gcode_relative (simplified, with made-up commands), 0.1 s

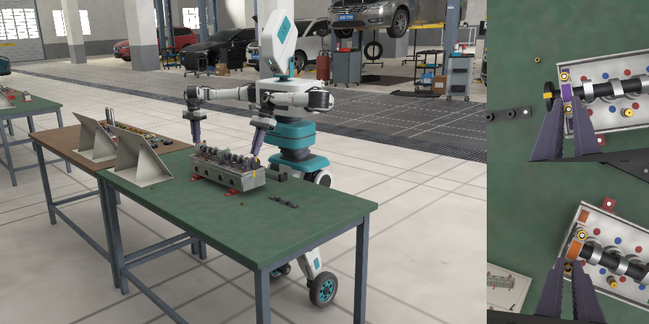R 437 -291 188, -1 0 -100, -24 97 0, 12. L 393 120 193, 43 0 -90, -2 -100 -1, 12. Base. Camera 1668 1564 763, -61 -73 -30, -76 65 -5

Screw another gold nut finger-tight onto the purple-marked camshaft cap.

T1 G91 G1 X0.0 Y0.0 Z0.0 A0.0 B0.0 C0.0 S0.0
T2 G91 G1 X0.0 Y0.0 Z0.0 A0.0 B0.0 C0.0 S27.0
